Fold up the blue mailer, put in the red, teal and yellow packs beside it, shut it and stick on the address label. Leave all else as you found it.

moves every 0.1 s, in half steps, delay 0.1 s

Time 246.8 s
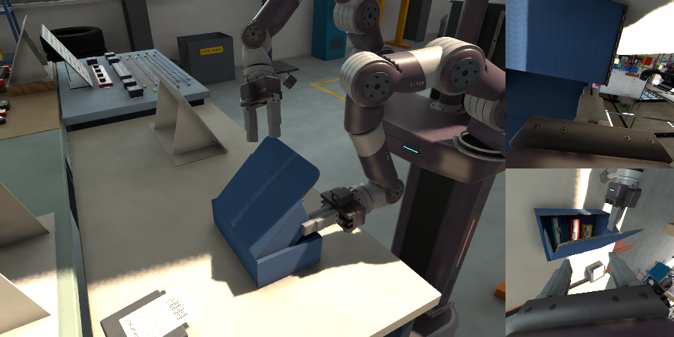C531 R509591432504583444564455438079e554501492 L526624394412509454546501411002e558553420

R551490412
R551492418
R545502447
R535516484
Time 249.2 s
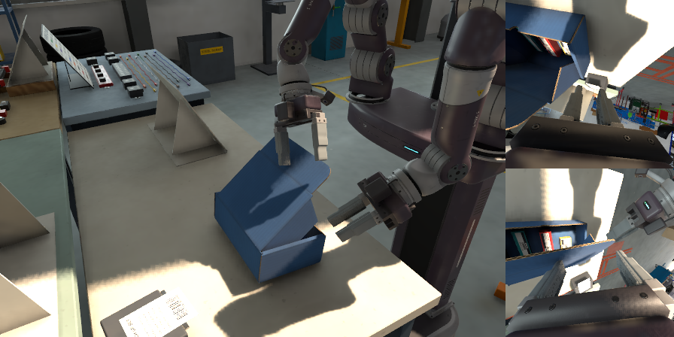C531 R528596414505583445564455438093e561501483 L540615381418556492522519404028e594514392

R524536510 L435494451528544472500
R525536508 L422498467522542473500
R524538510 L409504494514536473500
R521538511 L395508521506530474500
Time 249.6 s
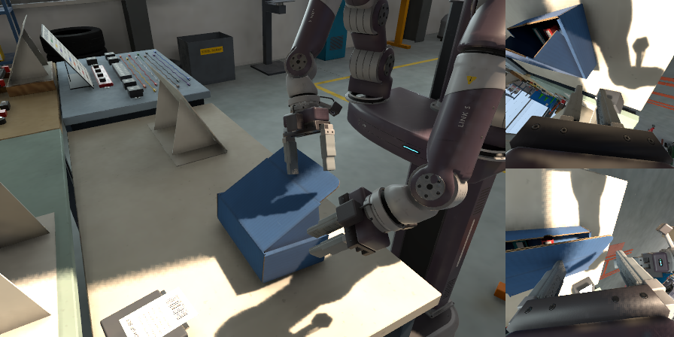C531 R533603416505583445564455438093e560502481 L526614371435570530496536407028e591518384

R516538513 L390508536502524479500
R512536511 L390510545498520481500
R512536508 L393512551499520484500
R511534505 L405512564499516488540
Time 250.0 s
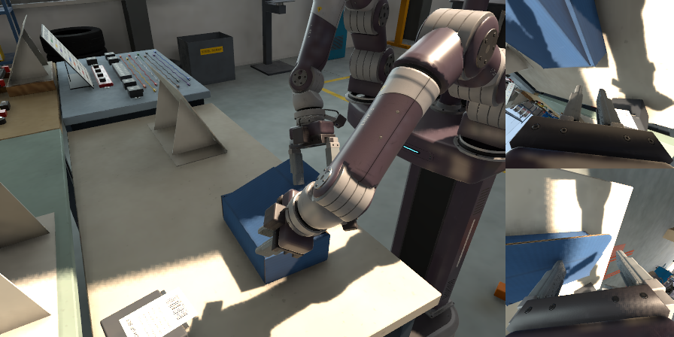C531 R536612417505583445564455438093e558506478 L503616376456579542485540410028e575533386

R507528504 L422514579499510493540
R506516505 L438512592499504497540
R504506504 L449512600500502500526
L456514604
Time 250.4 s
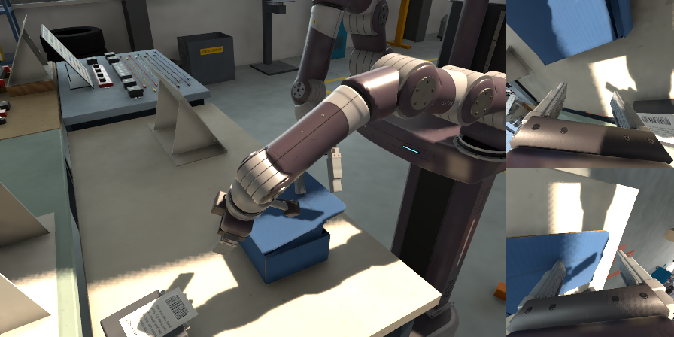C531 R537618418505583444564455438093e556509475 L485620391466583545480540411083e563548394

L459514603
L476514587499498502500
L506512555492498503500
L531512531485498503500
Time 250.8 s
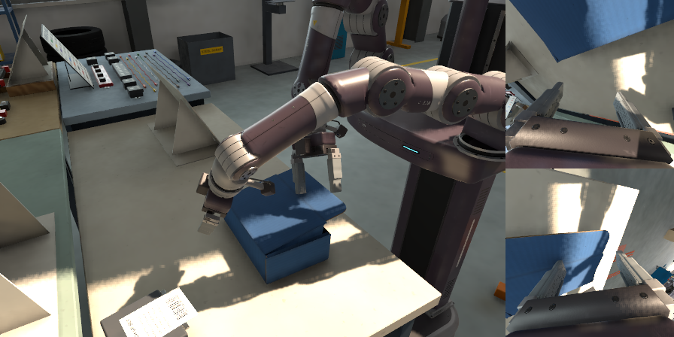C531 R537618418505583445564455438093e556509475 L476623411466583544480540410094e558551405

L539516524480498503500
L535520520479498503500
L529520517481498502500
L522514514486498502500
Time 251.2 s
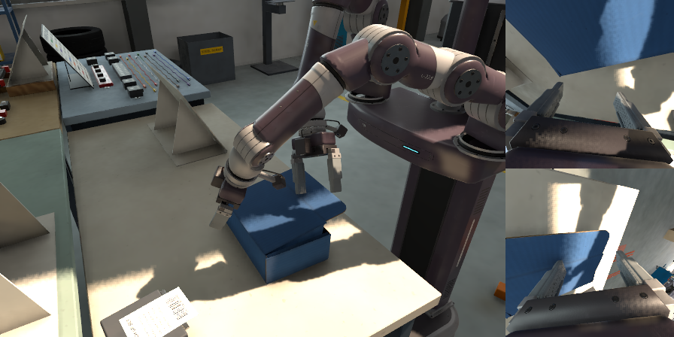C531 R537618418505583444564455438093e556509475 L482627416463587532481527405094e560539412

R502500501
hold
hold
L532502516500502500500
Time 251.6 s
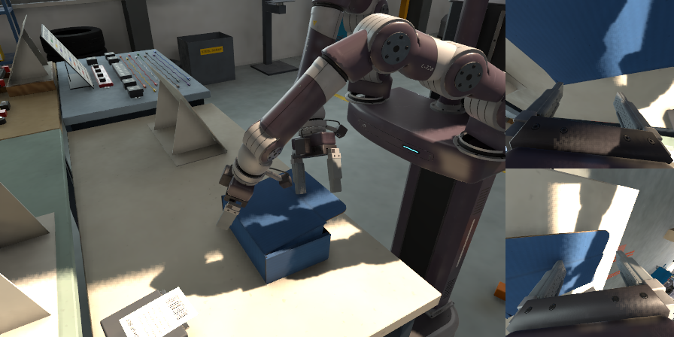C531 R537618418505583444564455438093e556509475 L485629418462589526482521404094e561536414

L557506529500506500500
L545514523
R509498505 L518520509
R538496517500504500500 L507520504
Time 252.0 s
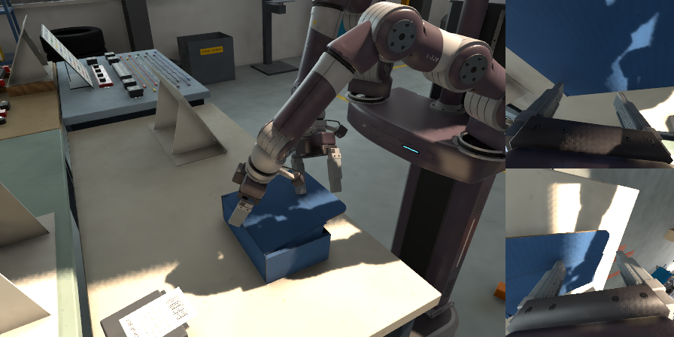C531 R538618418505583445564455438093e556509475 L492630422462588527479520404094e563531416

R570498531500506500500 L505516503
R566524529 L507512504
R545556521
R523568512
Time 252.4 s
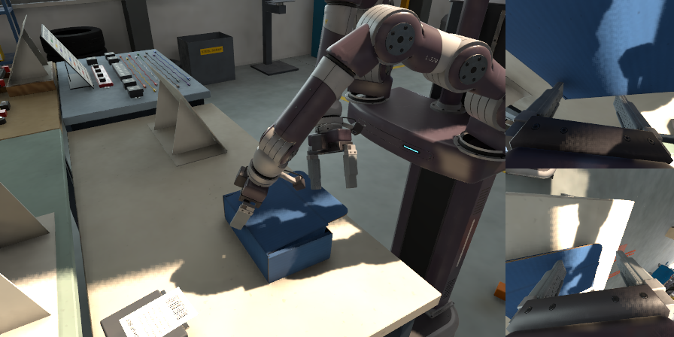C531 R549620423503583444562455436093e562508475 L493633422462588527479520404094e563533416

R514566507501500498500
R518556496505500489500
R520550488511500479500
R511546488509500478500 L501500498502500501500
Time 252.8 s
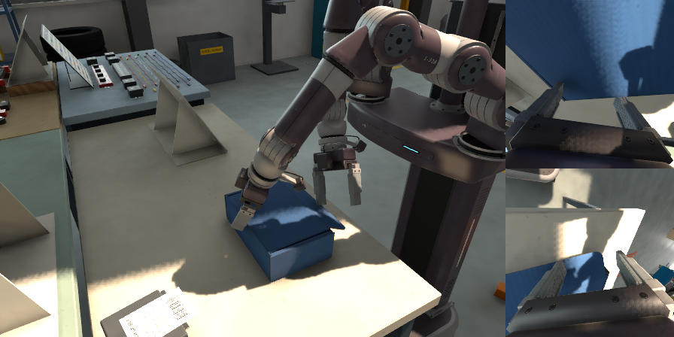C531 R552633424505584446562455436093e558517468 L493634423463589528479521405094e563533416

R502542492505500485500 L501498498505500498500
R492530494499500497500 L502494496514502498500
R481512488492500512500 L502490496522504496500
R473494486489500517500 L505488498527504496500
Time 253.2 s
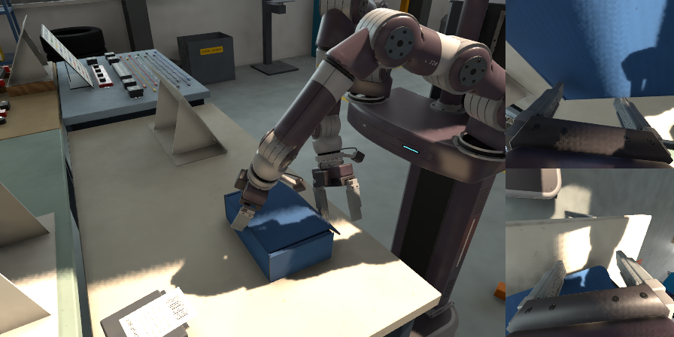C531 R553642422513586450557452433093e554525462 L493633422464587533479526406094e563534414

R470478485491500518500 L507488499530504495500
R473458486494500512500 L506488496532502494500
R479442487 L503488495532500494500
R485432490 L502488492532500494500
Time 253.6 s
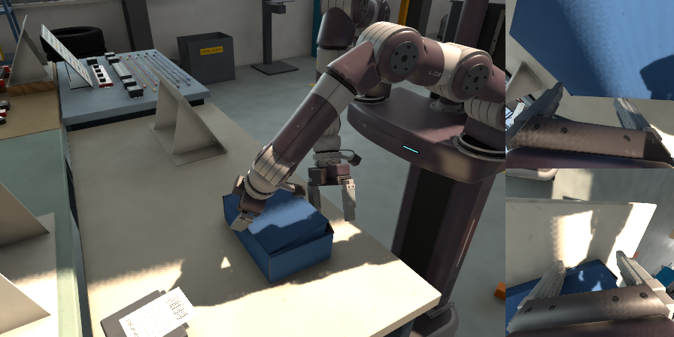C531 R548638419504583445562455435093e555523464 L493631421468580551477546414094e562539407

R488432494 L502490492532500494500
R479448489 L502492496522500496500
R465466485 L503496499513500497500
R455466491
